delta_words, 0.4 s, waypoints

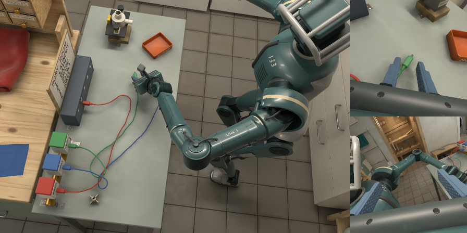R 291 794 839, -17 17 -97, -96 17 20, 110. L -42 1180 730, -44 63 64, 82 0 57, 32. Base. Camera 2098, 9 90 42, 100 -9 0

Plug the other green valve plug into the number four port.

R right 0 L left 11 down 19 away 15 tipaway 0
